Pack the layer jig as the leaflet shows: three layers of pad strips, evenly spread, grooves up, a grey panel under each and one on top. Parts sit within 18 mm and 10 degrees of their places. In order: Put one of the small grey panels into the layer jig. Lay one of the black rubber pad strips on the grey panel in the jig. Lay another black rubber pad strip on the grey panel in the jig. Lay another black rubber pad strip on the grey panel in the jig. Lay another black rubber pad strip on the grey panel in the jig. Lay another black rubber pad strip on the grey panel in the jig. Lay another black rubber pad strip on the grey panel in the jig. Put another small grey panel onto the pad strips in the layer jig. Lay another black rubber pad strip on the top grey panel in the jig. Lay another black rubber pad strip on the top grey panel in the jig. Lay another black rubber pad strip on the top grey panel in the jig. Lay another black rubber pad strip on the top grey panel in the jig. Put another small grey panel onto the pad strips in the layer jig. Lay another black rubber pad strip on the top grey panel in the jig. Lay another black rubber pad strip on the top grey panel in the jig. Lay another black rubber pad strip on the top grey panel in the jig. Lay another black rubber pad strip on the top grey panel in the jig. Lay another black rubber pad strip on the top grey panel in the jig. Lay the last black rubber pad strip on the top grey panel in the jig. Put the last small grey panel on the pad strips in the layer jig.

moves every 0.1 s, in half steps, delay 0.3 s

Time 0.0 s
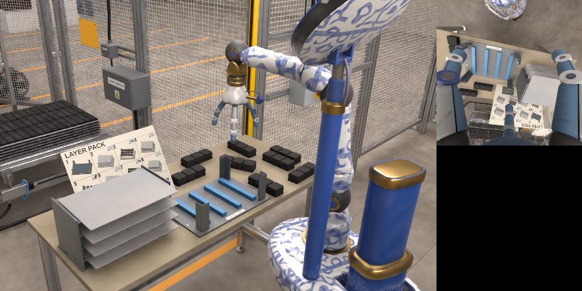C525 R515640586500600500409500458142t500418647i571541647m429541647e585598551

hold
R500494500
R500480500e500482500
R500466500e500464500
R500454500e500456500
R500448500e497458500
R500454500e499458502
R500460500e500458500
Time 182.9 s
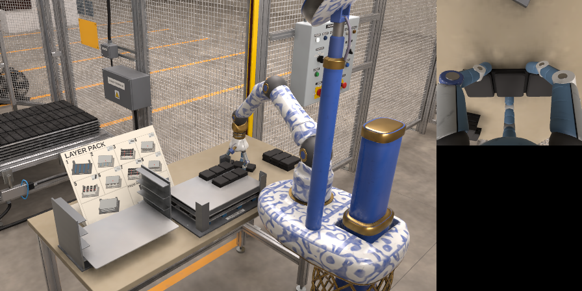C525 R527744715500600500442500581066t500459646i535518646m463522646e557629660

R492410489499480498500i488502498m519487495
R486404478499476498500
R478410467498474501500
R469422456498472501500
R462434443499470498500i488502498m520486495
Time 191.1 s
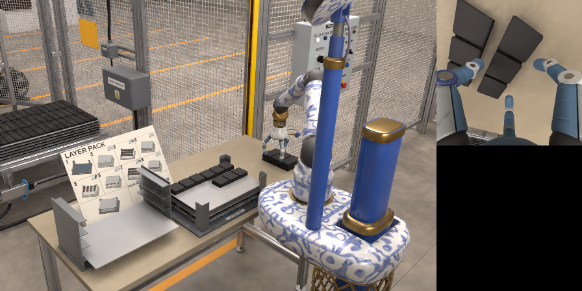C525 R574734724500600500427500432091t500446646i546527647m454527647e596623661

R500502500
hold
R500500500
Rt500503500i498499500m502499500
Rt500509500i493496500m507496500
Rt500512500i490494500m510494500
Rt500512500i490494500m510494500
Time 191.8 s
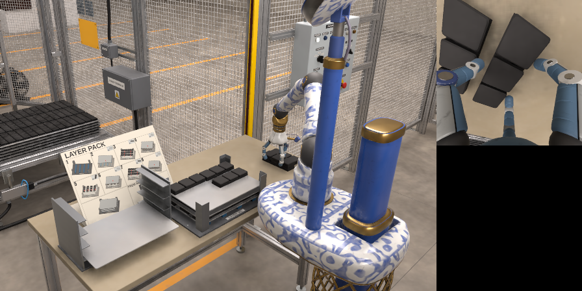C525 R574739724500600500427500432091t500446646i546527647m453527647e595626663

Rt500498500i490494500m511494500
Rt500502499i498498499m503498499
Rt500509498i493495498m506495498
Rt500515497i487492496m511493496
R500496500t500515498i485490496m514491496
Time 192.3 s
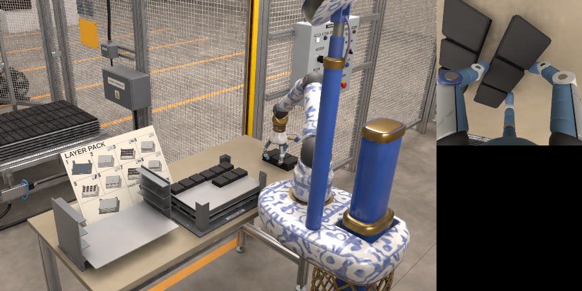C525 R574739724500600500427500432069t500454647i535521647m465521647e595626663

R499474498t500517497i485489496m515490496
R495450494500504500500t500517497i491490497m512489496
R484434472500516500500t500518496m507490497
R472426449500530500500t500516497i494489497m505490498
R458432427500540500500
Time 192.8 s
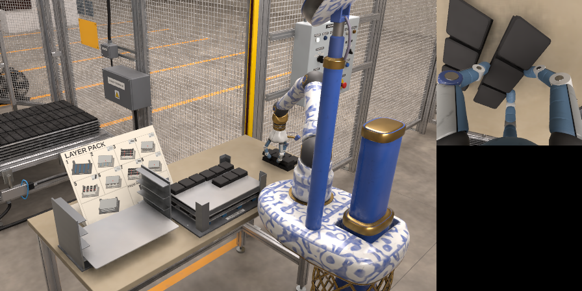C525 R574735724500600500426500432057t500457646i527520645m474519645e595625662

R447442410498544501500i494488497m504489498
R441452402497548500500
R440460397496552501500t500517496i495488497
R439464396497554502500
R441466394498556501500
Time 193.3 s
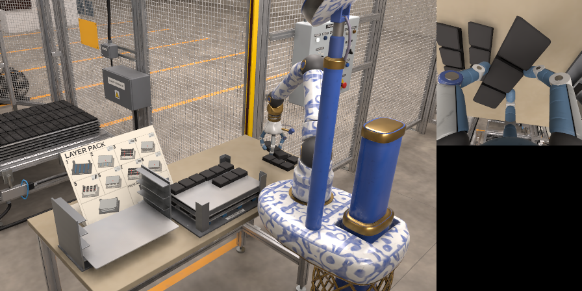C525 R563717706500600502408501460056t500457647i527519645m474518645e590605649

R438468394497556500500i496488497m503489497
R438470394496556501500
R438470394496556501500
R438470394498554501500
R438474394498552501500i497487497m502489498
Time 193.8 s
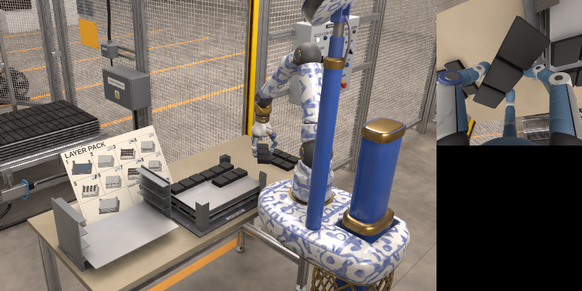C525 R547708677500600501401500510056t500457647i527519645m473518645e578590629

R439484396497550500500
R444500402496544501500
R451518414497538502500
R464538439498532501500i498488498m501489499
R477552462498524501500
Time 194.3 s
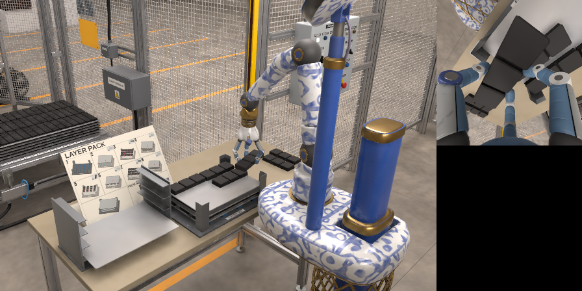C525 R530702649500600501417500556056t500456647i527518645m473518645e573583610

R488548481498514501500
R497534492
R500518497498500501500
hold
hold
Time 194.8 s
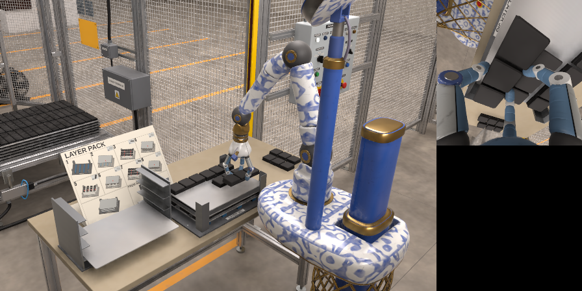C525 R523713637500600501432500573056t500456647i528518645m473517645e566585611

hold
R507508510500498500500
R512518516500496500500
R510526513e493512528
R505530506
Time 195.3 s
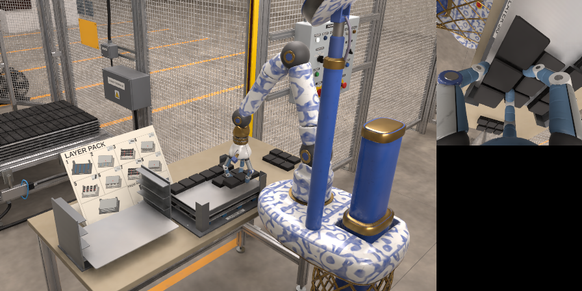C525 R523715637500600500432500573056t500456647i528518645m473517645e565586613

R502528503
R500522500
R502512499
hold
hold
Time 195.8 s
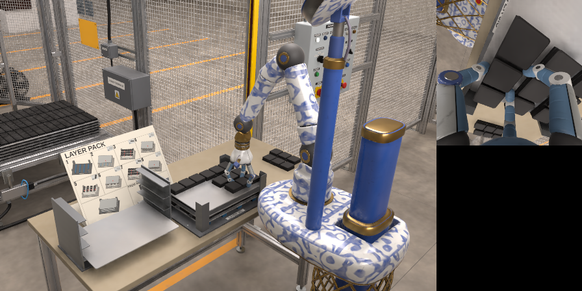C525 R525722640500600500431500572056t500456647i528518645m473517645e562589619

Rt500509498i498495499m501496499
R500498500t500501500i499500500m500499500
R500496500t500499500i501500500m499500500
R500494500t500499500i502500500m498500500
R500494500t500499500i503500500m497500500
R500490500t500499500i504501500m497501500
R501476502t500496500i512504501m488505501
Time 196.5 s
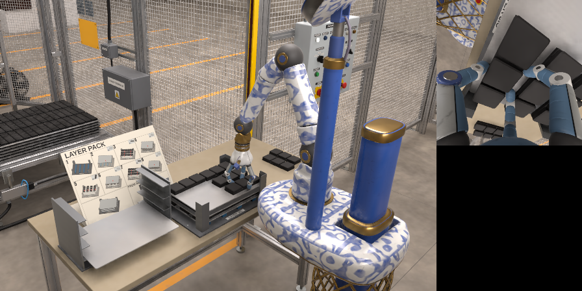C525 R525723640500600500431500572059t500454647i528520646m473519646e561590620

R502462506500496500500t500495500i513504501m486506501
R510448520500488500500t500497500i508503501m490504501
R522442539500478500500t500501500i503501500m496501500
R537452562500470500500t500504500m500499500
R549472586499466498500t500505500
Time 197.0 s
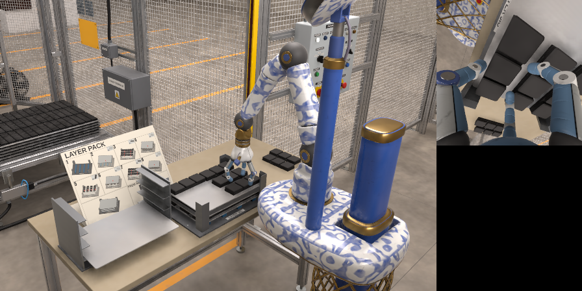C525 R526717640500600500430500571077t500449647i538523646m463523646e565587616

R556494601500462497500
R558508607502456499500
R559516608502454499500
R562522609502452499500
R562526609502450499500
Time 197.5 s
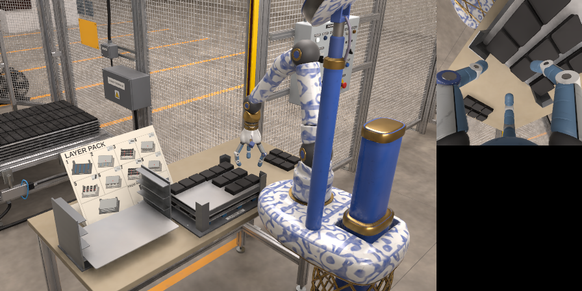C525 R536707659500600500413500548079t500452647i541524647m459524647e574586618

R561526607502450499500
R561524607503452500500
R561524607503452500500
R561526607504450499500
R559526608504452499500
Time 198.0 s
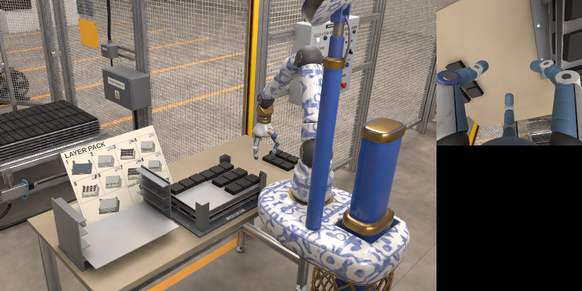C525 R553713688500600499400500504078t500453647i541524647m459523647e582595637

R559526608502454499500
R559528606502456499500
R557530602504458499500
R552530596504462499500
R545530584504470499500
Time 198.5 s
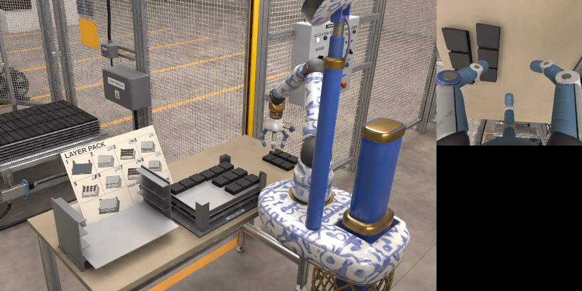C525 R569719718500600499408499460078t500453647i541524647m459523647e593612655

R535532566503478498500
R520530540502486499500
R506528518
R500518507
hold
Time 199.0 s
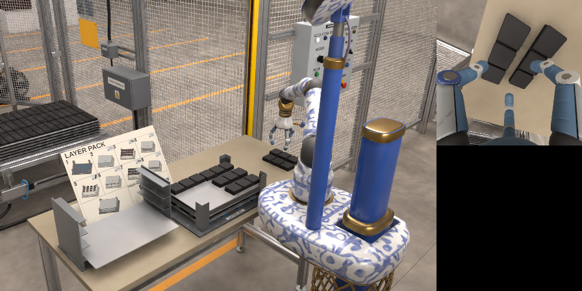C525 R583727741500600499426499433078t500453647i541524647m459523647e598636667

hold
hold
R495518496502500499500t500494500i505503500m495503500
R492536496t500493500i506503500m494504500
R492544499
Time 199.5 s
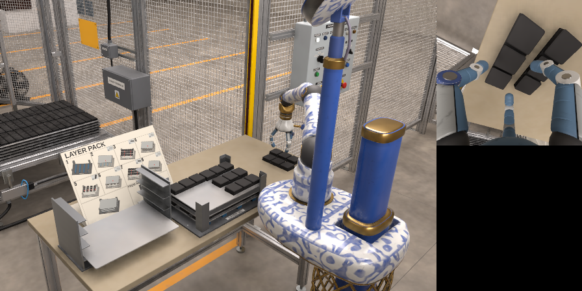C525 R584731744500600500428500431078t500453647i541524647m459523647e597641669

R497546500
R500538500
R500526500
R500512500
R499504498
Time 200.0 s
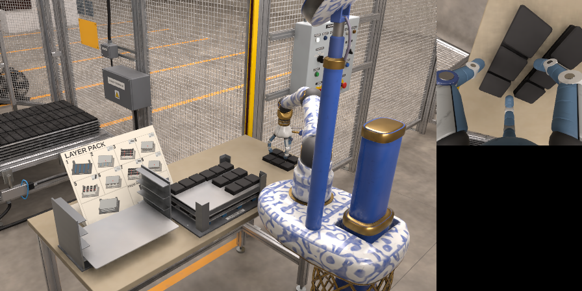C525 R583740743500600500428500431091t500446647i546527647m454527647e596645670

hold
hold
Rt500502500i497499500m502498500
Rt500508500i493496500m507496500
Rt500512500i490494500m510494500
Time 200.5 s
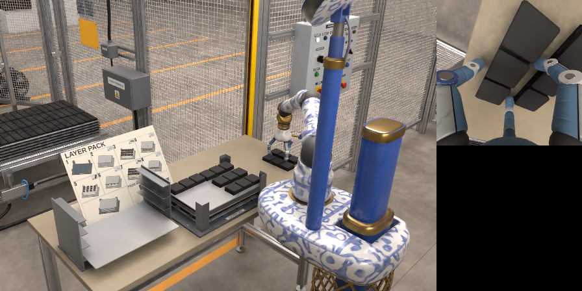C525 R583744743500600500428500431091t500446647i546527647m454527647e596647671

Rt500512500i490494500m510494500
Rt500512500i490494500m510494500
Rt500503499i497498499m503498499
R500500500t500508498i493494498m507494498
Rt500512497i486491496m514491496
R500496500t500514497i485490496m515490496
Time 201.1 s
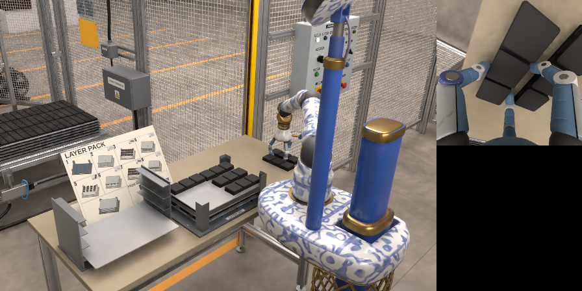C525 R583743743500600500428500431070t500456647i537522647m463522647e596647671

R499476498t500518496i486489496m514489496
R495452494500502500500t500519495i492489497m508490497
R482436479500510500500t500518496i496489498m503490498e507442482
R466430461500518500500t500517496i498489498
R449434438498526501500i498488498m501489498
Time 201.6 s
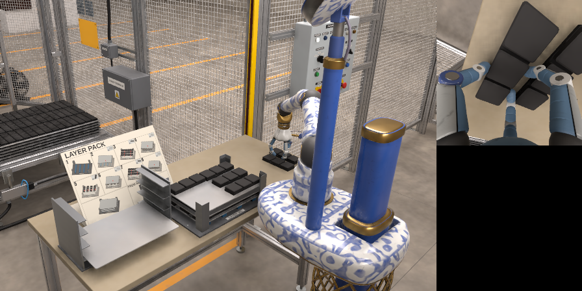C525 R582742743500600500428500431056t500457647i526520645m474520645e596646670

R434446422498530501500
R425456414498532501500i498488498m500488499
R422464409498532501500
R423472408498534501500i499487498
R423474408497536500500
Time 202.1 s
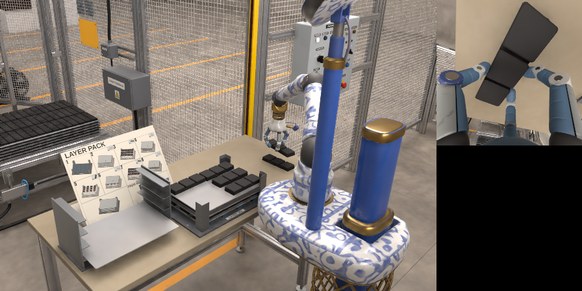C525 R572725731500600501416501446054t500457647i526519645m475519644e595624662

R422474409496536501500i500487498m499488498
R421474409497536502500
R420474407498538501500
R420474407497538500500
R420476407497538500500
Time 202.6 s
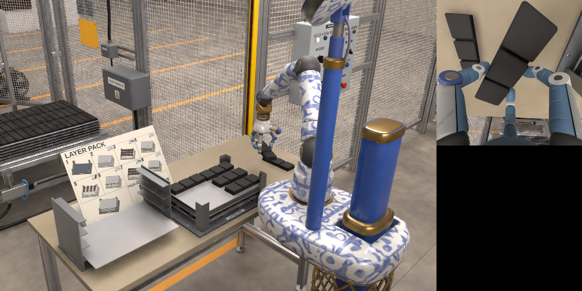C525 R551717706500600501403501476055t500456647i526518645m475518645e583605649

R421476409498538501500
R421474409498536501500
R423474408498536501500i501488498m498488499
R423476408498538501500
R421476409498536501500
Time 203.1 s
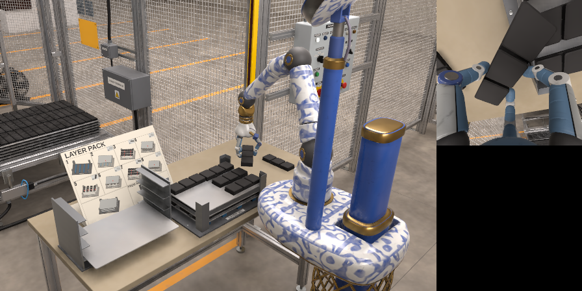C525 R529710681500600501401500512055t500456647i526518645m474517645e570595634

R421476409497534500500
R421476409498534501500
R424484409498534501500
R424494409498532501500e466506481
R430508420498528501500
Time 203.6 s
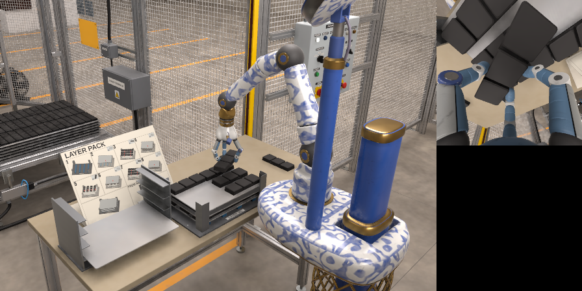C525 R508704655500600501411500545055t500456647i526518645m474517645e561590621

R441524432498524501500
R458542451498518501500
R476552471498514501500
R489546486
R498534497500504503500
